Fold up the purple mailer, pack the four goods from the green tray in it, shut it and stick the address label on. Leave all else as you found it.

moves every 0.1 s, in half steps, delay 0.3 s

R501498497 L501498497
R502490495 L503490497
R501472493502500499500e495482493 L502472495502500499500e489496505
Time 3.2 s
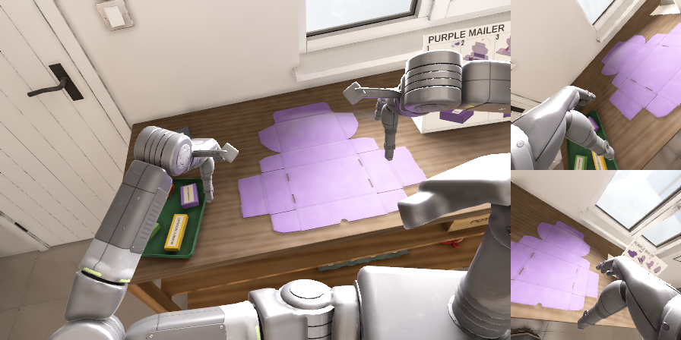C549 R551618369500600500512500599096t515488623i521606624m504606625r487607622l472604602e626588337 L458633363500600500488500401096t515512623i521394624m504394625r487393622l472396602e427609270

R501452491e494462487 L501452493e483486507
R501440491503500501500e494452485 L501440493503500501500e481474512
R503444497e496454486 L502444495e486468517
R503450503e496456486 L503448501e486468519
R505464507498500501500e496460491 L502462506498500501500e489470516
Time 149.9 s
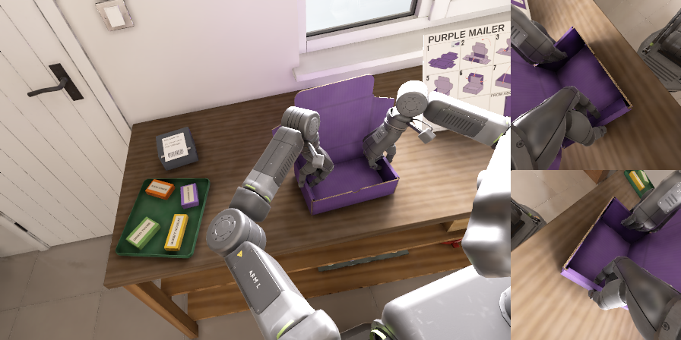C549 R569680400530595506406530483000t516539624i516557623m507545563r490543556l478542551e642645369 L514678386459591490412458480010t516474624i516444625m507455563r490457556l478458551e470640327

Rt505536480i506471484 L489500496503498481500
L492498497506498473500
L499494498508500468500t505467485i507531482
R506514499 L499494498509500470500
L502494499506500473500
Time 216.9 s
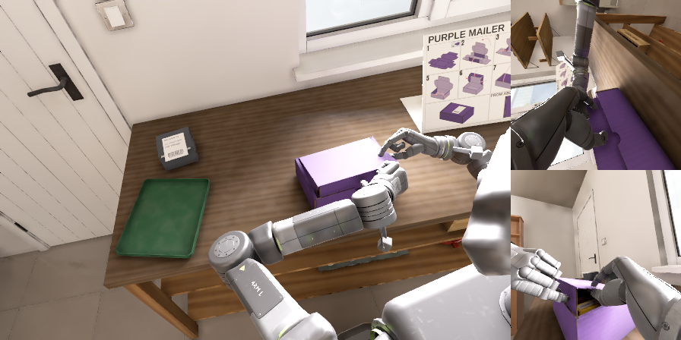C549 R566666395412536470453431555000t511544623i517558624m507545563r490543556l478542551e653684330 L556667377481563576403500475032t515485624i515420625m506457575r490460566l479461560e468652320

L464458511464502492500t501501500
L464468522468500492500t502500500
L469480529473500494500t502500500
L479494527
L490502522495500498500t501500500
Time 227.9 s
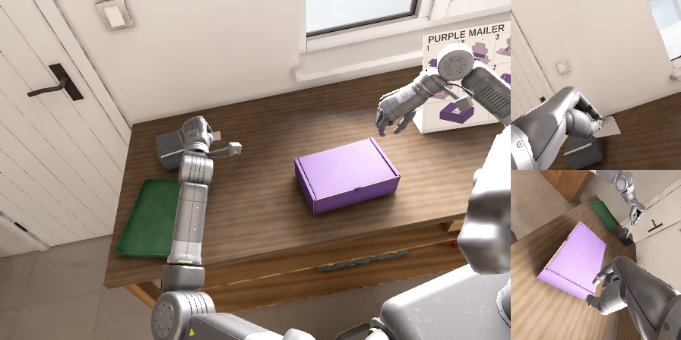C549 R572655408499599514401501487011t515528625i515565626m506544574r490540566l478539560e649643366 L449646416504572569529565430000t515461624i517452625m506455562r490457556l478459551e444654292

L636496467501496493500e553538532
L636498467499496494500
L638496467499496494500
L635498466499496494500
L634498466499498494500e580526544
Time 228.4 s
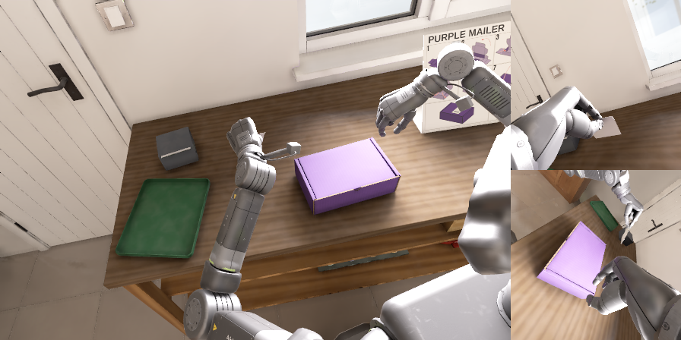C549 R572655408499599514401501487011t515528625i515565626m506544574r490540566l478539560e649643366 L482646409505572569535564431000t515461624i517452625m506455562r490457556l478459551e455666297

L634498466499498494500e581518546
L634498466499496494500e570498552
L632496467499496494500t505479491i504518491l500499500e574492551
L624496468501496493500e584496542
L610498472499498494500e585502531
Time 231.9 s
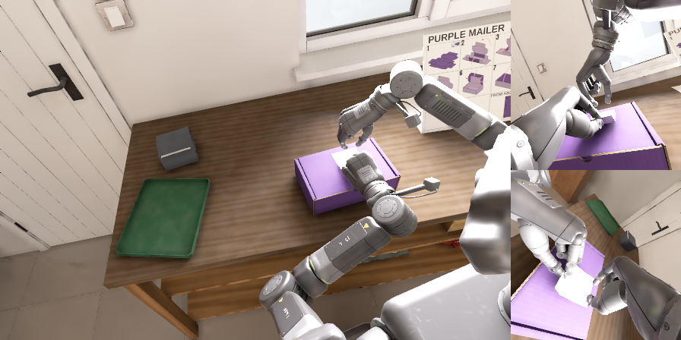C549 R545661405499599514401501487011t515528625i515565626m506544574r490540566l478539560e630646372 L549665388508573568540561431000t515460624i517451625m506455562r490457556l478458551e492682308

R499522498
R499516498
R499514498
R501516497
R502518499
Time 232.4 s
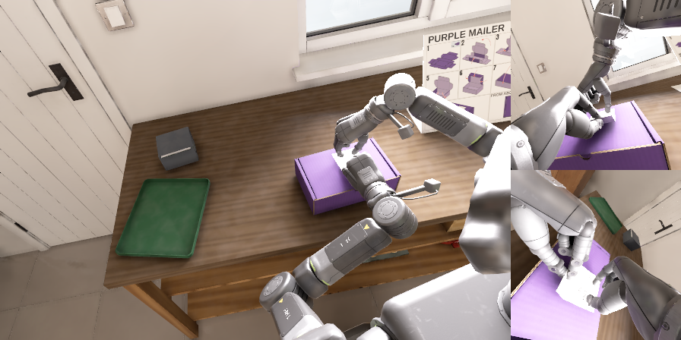C549 R544669405499599514401501487011t515528625i515565625m506544574r490540566l478539560e630649370 L549665388508573568540561431000t515460624i517451625m506455562r490457556l478458551e492682308

Ri500502500
R502516499
hold
Ri499502501
L497496499t503490496i502510496
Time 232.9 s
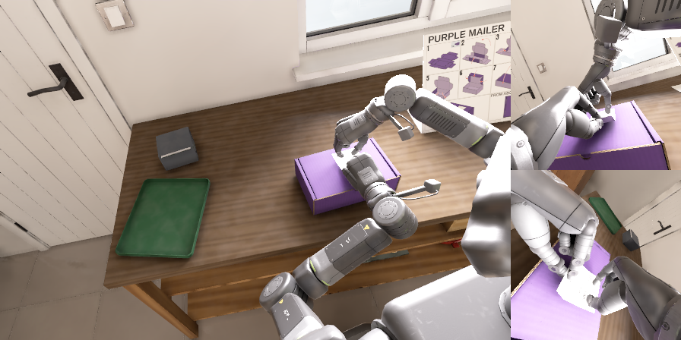C549 R544669405498599515401500487011t515528624i515564625m506544574r490540566l478539560e631650370 L549665387508573568540561431000t515460624i517451625m506455562r490457556l478458551e492682308

Rt501500500i499503501 L496494502t499500500i500501500
L495494504t500501500i500499500
L496494506t500502500i500498500
L495494504t500502500i500498500
L495494504t500502499i499495500
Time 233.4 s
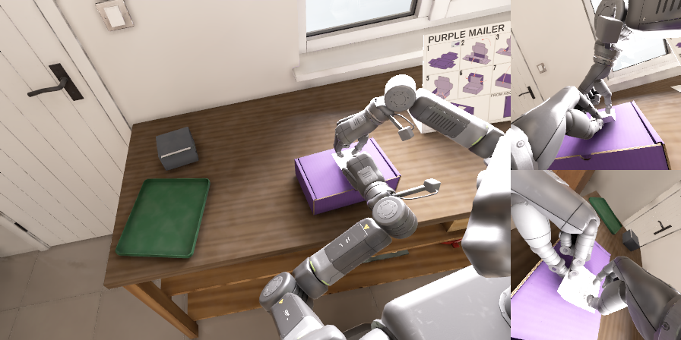C549 R544669405498599515401500487011t514528624i515564625m506544574r490540566l478539560e631650370 L549664388508573568540561431000t515461624i517450625m506455562r490457556l478458551e492682308

Ri499504501 L497496499t500506500i498486500m500501504r500502504l501502503e495494504
L499498492t500507500i497482499m500502507l500501503
L502500484t500508500i498488499m500501508r500502507l501502506
Rt502501500 L503502477i500496500m500501506r500500504l500500504
Ri500505501 L505500472t500501500m500500505r500500504l501501503
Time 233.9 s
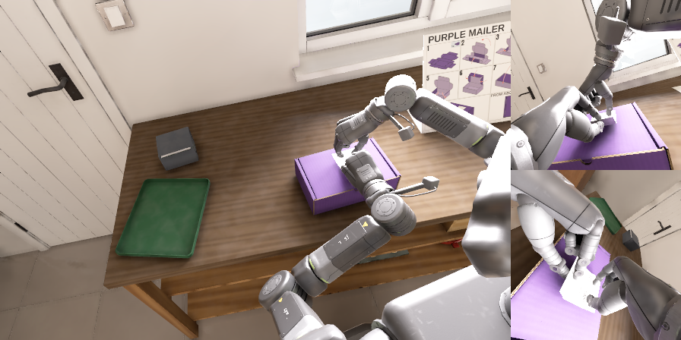C549 R544669405498599515401500487011t514528624i515564625m506544574r490540566l478539560e631650370 L549664388508573568540561431001t515467624i516445626m506455564r490458557l478459552e491682309

Ri499505501 L506500469t500497501m500500502r500500502l500500502
L504500474m500500502r500500502
Ri499505501 Lt500497500r500500502l500500502
hold
Ri499506501 Lm500500501r500501501
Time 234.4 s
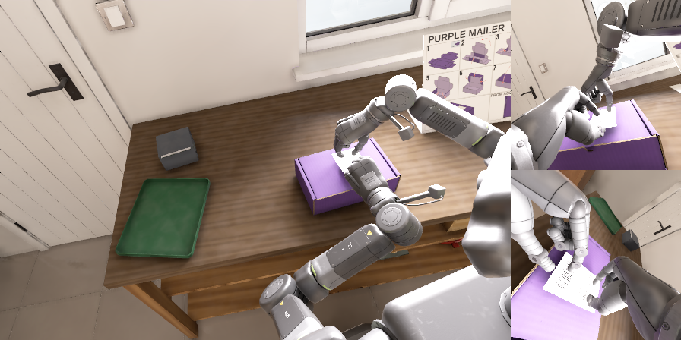C549 R544669405498599515401500487011t515528624i515565625m506544574r490540566l478539560e631650370 L550664382508573568540561431009t515471624i516438625m506457573r490459564l478460557e492683307

Lr500501501l501501501
Rt502501501
hold
Ri499506502
L498498501
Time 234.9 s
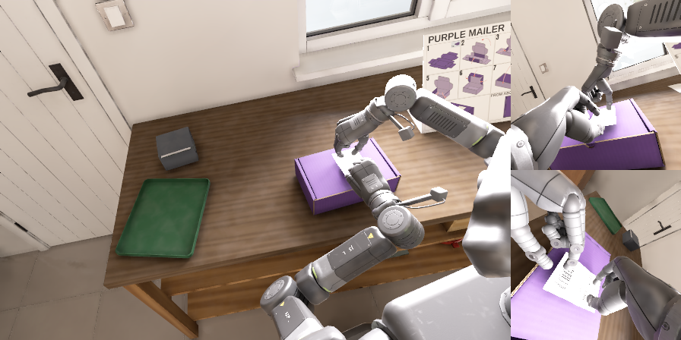C549 R544669405498599515401500487011t515528624i515565625m506544574r490540566l478539560e631650370 L550664382508573568540561431006t515469624i516438625m506457574r490460566l479461559e492684306

Rt502499500
hold
Rt503499500
hold
R499516498i499507501 L496498500t500504500i499496500
R499512498 L483490496t500509500i499491500
R498508496t502499500 L466482493t500514500i499486500e473492498
R500508489 L444472487t500514500i499486500e456488495
R502508480 L430464484i500490500e446486491
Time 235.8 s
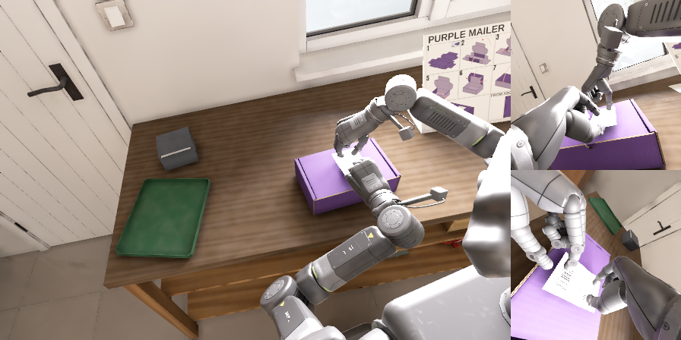C549 R544669405498599515401500487011t515528625i515565626m506544574r490540566l478539560e631650370 L550664382508573568540561431007t515469624i516437625m506457574r490460566l479461560e492684306

R504508470 L422460486e440484487
R508508462i500505500 L421460488e439482485
R510510457t499500500 L421462493e438480483
R510510457i500501500 L423462494e442478481
R510510457i501499500 L435468495e451480482
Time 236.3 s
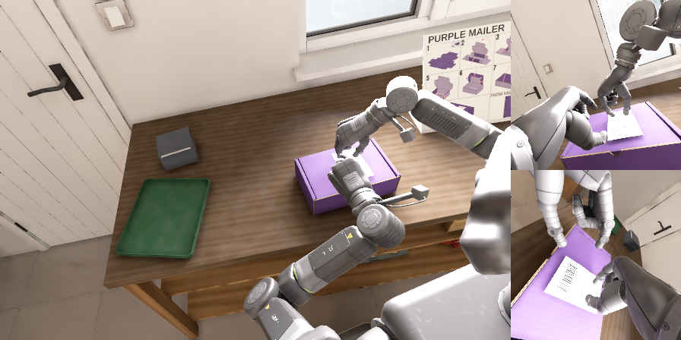C549 R544669402498599515401500487014t517528625i514568626m506544574r490540566l478539560e632650370 L537658379508573568540560431032t515485624i515421625m506457574r490460566l479461560e481681304

R510510457t501504499i501494499 L449476498e463484485
R510510458t500509498i502488498m500500497r500500498l500500498 L471486499e479490492
R511510460t501513496i503485496r500500497l501500497 L488494498
R511508465t501511497i502487497m500500497
R510506472t499493501i499504501m500500502r500500502l500500501
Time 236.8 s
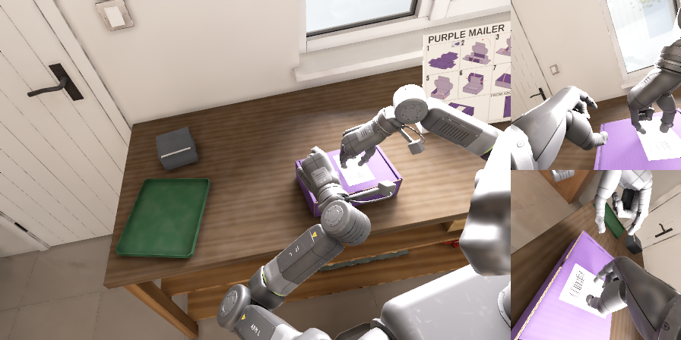C549 R546669393498599515401500487014t515528624i514570626m506544574r490540566l478539560e637652368 L520650378508573568540560431032t515486624i515420625m506457574r490460566l479461560e468676300

R505504482t499489503i498509503r500500502l500500502
Ri498510503
Rt500494502i499510503r500500501
Rt501495501i499510502m500500501
Ri499510502
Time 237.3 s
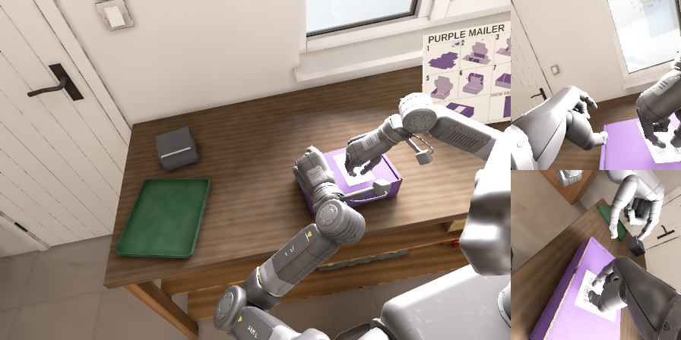C549 R548670386498599515401500487003t515534623i516560624m506543573r490540565l479539559e640653366 L519649378508573568540561431032t515486624i515420625m506457574r490460566l479461560e467676299

R499498498t501493500i499514501 L499498498t500505500i500495500
R499484498t500486500i499521501 L499496498t500509500i500492500
R506462499500502500500t500484500i500527499 L499492498
R519440503499506503500t500484500 L499490498
R538436508497512503500t500488500i500507499 L501490497
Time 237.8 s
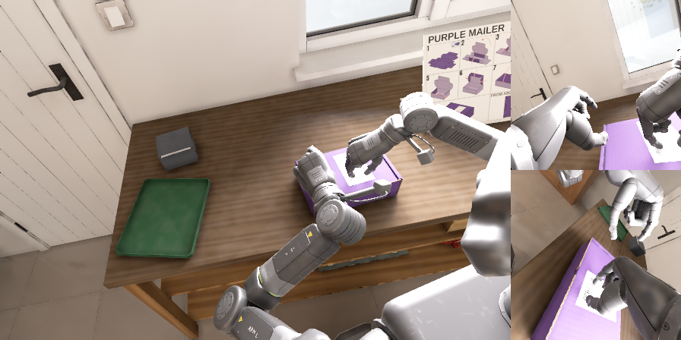C549 R548669386499599514401501487017t515525624i515570626m506544574r490540566l479539559e640653366 L519649378508573568540560431036t515488624i515418625m506457574r490460566l479461560e467676299

R558448514494518507500t500493500i500499500 L501490497
R575462518492520508500t500497500 L501490497
R583472521491522510500 L501488497
R584472523491524510500i500499500 L499488498
R583474521491524508500 L499490498
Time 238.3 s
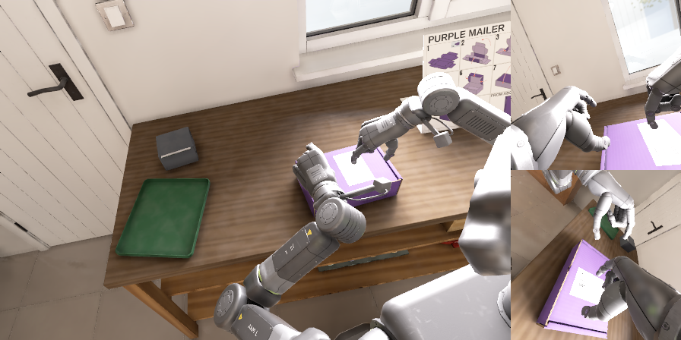C549 R556657388497599512400497496046t515506625i515590625m506544574r490540566l479539559e644648367 L519647378508573568540560431045t515495624i515412625m506457574r490460566l479461560e468675300

R579474521492524508500 L499492498
R576476520492524508500 L499492498
R568480516494520507500 L499492498
R556482513496516506500 L499492498
R536488508497510503500
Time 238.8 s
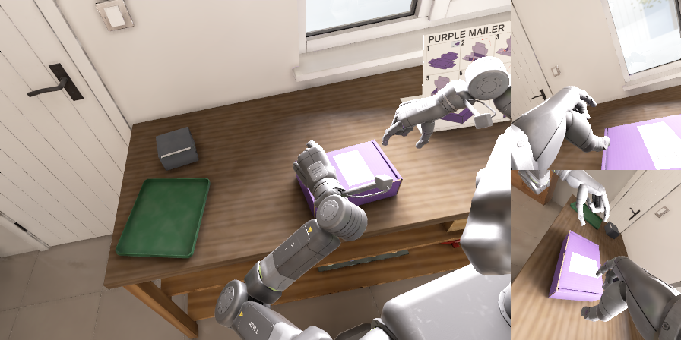C549 R577651394490599506402489517046t515505625i515588625m506544574r490540566l479539559e662645358 L519645378508573568540560431045t515495624i515412625m506457574r490460566l479461560e468674302

hold
R502498499
R499498498500500500500
hold
L498496496
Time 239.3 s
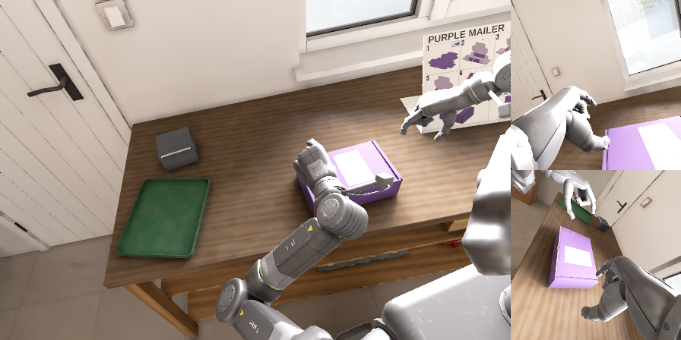C549 R587648396487599504405486527046t515505625i515588625m506544574r490540566l479539559e671642352 L519644378508573568540561431045t515495624i515412625m506457574r490460566l479461560e468674303

hold
R497496497
R494496496
hold
hold
hold
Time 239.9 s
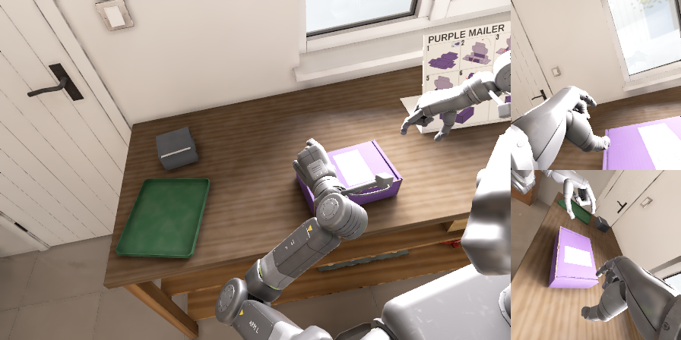C549 R587648397487599504405486527046t515505625i515588625m506544574r490540566l479539559e671642352 L519644378508573568540560431045t515495624i515412625m506457574r490460566l479461560e468674303

hold
hold
hold
hold
hold
